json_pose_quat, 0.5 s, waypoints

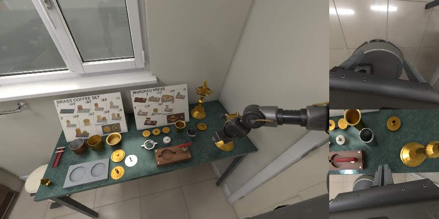R 496 -397 972, 37 6 -93, 17 -99 0, 4. L 15 312 523, 11 -2 -99, 97 -21 11, 110. Base. Camera 130 -18 1622, 71 -16 -69, -22 -98 0
{"right": {"position": [0.496, -0.397, 0.972], "rotation": [0.015, -0.978, -0.082, -0.192], "gripper": 0.004}, "left": {"position": [0.015, 0.312, 0.523], "rotation": [0.044, 0.778, 0.626, 0.035], "gripper": 0.110}, "base": [0.000, 0.000, 0.000]}

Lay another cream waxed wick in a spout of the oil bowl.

{"right": {"position": [0.498, -0.407, 1.058], "rotation": [0.009, -0.983, -0.051, -0.174], "gripper": 0.000}}
